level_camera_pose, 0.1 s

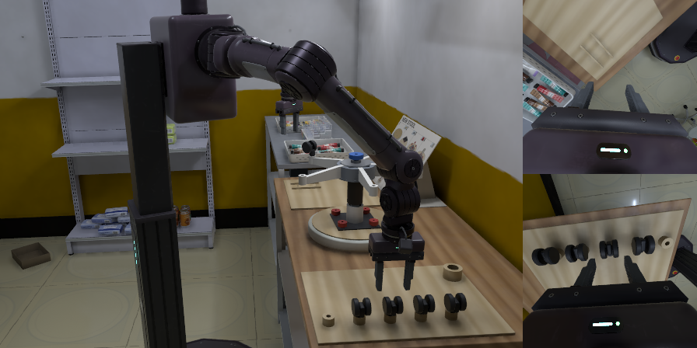R 280 586 1003, -1 100 5, -100 -1 -2, 52. L 101 441 1968, 0 100 0, -73 0 -69, 59. Base. Camera 693, -1 30 95, 100 3 0
R570647501499600505400499498052 L525610742500600500427500431059 B500500500

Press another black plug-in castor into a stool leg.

R570647499500600505400500496052
